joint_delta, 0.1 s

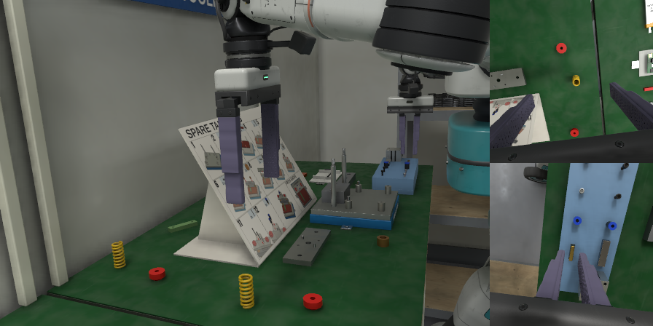R joints 116 117 -115 129 -99 96 -76, 237 -469 90, 0 0 -100, 100 1 0, 23. L joints 101 73 -88 111 98 -101 39, 401 360 204, 1 0 -100, 0 100 0, 128. Torso joints 336. Base. Camera 152 927 370, 41 -89 -22, -91 -41 -6

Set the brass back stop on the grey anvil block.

R496500494500495492501500 B500500500
